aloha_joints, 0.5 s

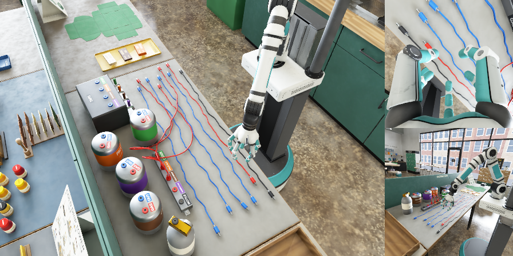R joints -41 26 119 -2 21 135, 452 341 165, 19 15 -97, -2 -99 -16, 74, tips 0 -45 146, 43 -14 147, 27 36 146, -27 36 146, -43 -14 146. Torso joints 747. Base. Camera 1008 910 1285, -30 -56 -78, -88 47 0
[-0.722, 0.451, 2.069, -0.035, 0.373, 2.364, 0.47, 0.000, -0.045, 0.146, 0.043, -0.014, 0.147, 0.027, 0.036, 0.146, -0.027, 0.036, 0.146, -0.043, -0.014, 0.146, 0.747, 0.000, 0.000, 0.000]

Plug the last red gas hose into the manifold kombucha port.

[-0.800, 0.684, 1.870, 0.005, 0.582, 2.673, 0.47, 0.000, -0.045, 0.146, 0.043, -0.014, 0.147, 0.027, 0.036, 0.146, -0.027, 0.037, 0.146, -0.043, -0.014, 0.147, 0.748, 0.000, 0.000, 0.000]
